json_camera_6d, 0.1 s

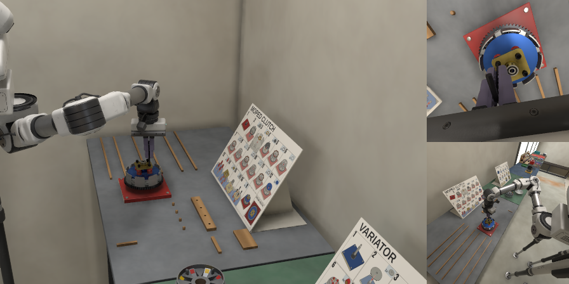R -216 40 1791, -2 92 40, -100 1 -9, 4. Base. Camera 903, 3 -92 -40
{"arm": {"position": [-0.216, 0.040, 1.791], "rotation": [0.085, 0.396, -0.914, -0.996, 0.012, -0.088], "gripper": 0.004}, "base": [0.000, 0.000, 0.000]}

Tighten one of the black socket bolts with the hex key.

{"arm": {"position": [-0.216, 0.039, 1.791], "rotation": [0.089, 0.397, -0.914, -0.996, 0.014, -0.091], "gripper": 0.000}, "base": [0.000, 0.000, 0.000]}
